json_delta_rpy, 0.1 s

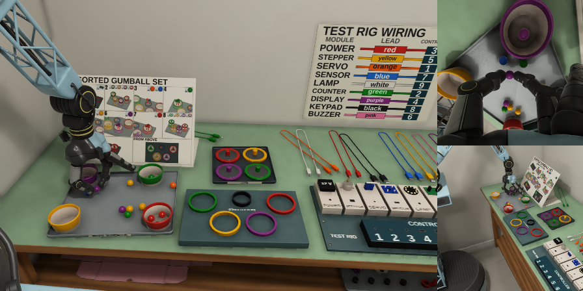R 676 182 46, 1 0 -100, 87 -50 1, 13, tips 0 -20 176, 30 119 162, 0 17 178, -30 116 164. Camera -47 -240 679, 84 7 -54, 9 -100 1

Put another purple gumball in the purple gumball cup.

{"arm": {"position": {"x": 9.2, "y": 10.0, "z": 13.7}, "grip": 0.00, "index": {"index_x": 0.0, "index_y": -3.1, "index_z": 2.6}, "ring": {"ring_x": 0.0, "ring_y": -2.3, "ring_z": 0.7}}}
